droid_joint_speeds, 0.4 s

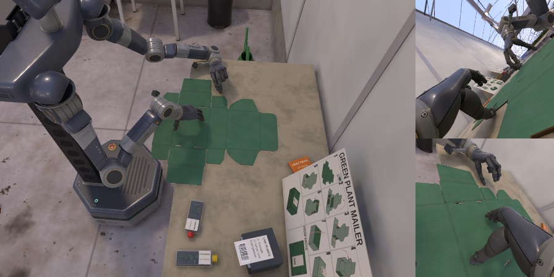R joints 31 35 -68 105 32 -76 9, 452 -6 34, -2 5 -100, 76 65 2, 96, tips 15 -12 123, 21 106 124, 4 106 125, -13 107 122, -28 104 102. L joints 30 48 -24 24 112 -98 -122, 585 188 47, 34 -80 -49, 6 54 -84, 66, tips 15 -7 125, 24 -87 125, 7 -87 125, -10 -40 66, -21 -39 59. Torso joints 532. Base. Camera 592 -809 1119, -3 55 -83, 100 8 1

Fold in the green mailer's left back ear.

[0.16, -0.24, -0.27, 0.05, -0.37, 0.29, -0.03, 0.00, 0.000, 0.000, 0.000, 0.000, 0.000, 0.000, 0.000, 0.000, 0.000, 0.000, 0.000, 0.000, 0.000, 0.000, 0.000, 0.00, 0.00, 0.00, -0.01, 0.00, 0.00, 0.00, 0.31, 0.000, 0.000, 0.000, 0.000, 0.000, 0.000, 0.000, 0.000, 0.000, 0.000, 0.000, 0.000, 0.000, 0.000, 0.000, 0.000, 0.000, 0.000, 0.000]
